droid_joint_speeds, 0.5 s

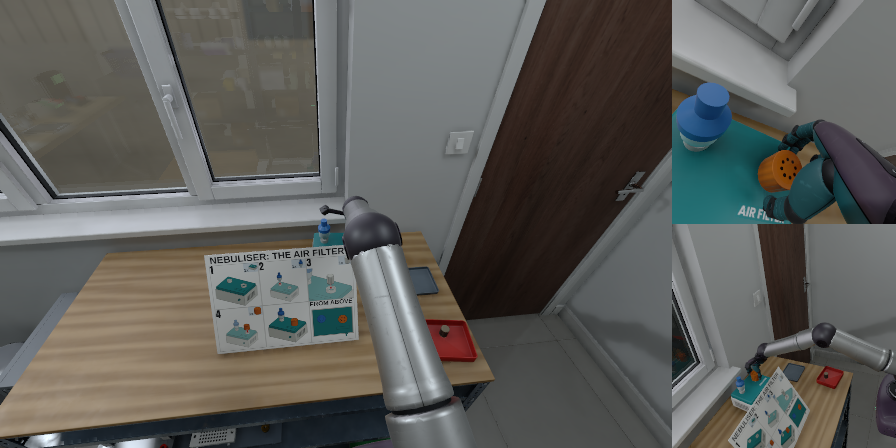R joints -7 66 -15 53 -1 28 25, 796 -11 980, -2 0 -100, 95 -32 -2, 58, tips 15 10 124, 24 83 126, 6 83 125, -10 41 62, -21 38 57. Torso joints 797. Base. Camera 28 145 1693, 76 -9 -64, -11 -99 0

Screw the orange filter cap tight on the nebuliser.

[0.68, 0.36, 1.29, -0.53, -0.05, 0.64, -2.11, 0.41, 0.000, 0.000, 0.000, 0.000, 0.000, 0.000, 0.000, 0.000, 0.000, -0.001, 0.003, 0.004, -0.001, 0.002, 0.001, 0.000, 0.000, 0.000, 0.000]
